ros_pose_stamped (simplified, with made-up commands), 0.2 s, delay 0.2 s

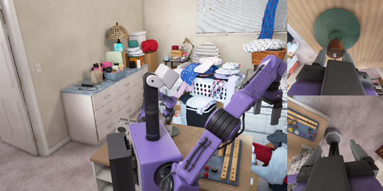R 497 -131 1339, 0 0 -100, 0 -100 0, 94. L 351 781 899, -9 23 -97, -92 -39 0, 51. Base. Camera -139 -860 1770, 17 92 -34, 98 -20 -6
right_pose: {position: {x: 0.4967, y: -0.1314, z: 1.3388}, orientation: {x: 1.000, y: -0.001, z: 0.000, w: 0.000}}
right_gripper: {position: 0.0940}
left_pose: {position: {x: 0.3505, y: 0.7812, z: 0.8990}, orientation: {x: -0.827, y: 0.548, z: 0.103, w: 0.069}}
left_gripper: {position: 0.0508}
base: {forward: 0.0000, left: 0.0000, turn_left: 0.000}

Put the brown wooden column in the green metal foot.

right_pose: {position: {x: 0.4970, y: -0.1320, z: 1.3386}, orientation: {x: 1.000, y: -0.001, z: 0.000, w: 0.000}}
left_pose: {position: {x: 0.3505, y: 0.7815, z: 0.8583}, orientation: {x: -0.827, y: 0.548, z: 0.102, w: 0.071}}
left_gripper: {position: 0.0380}
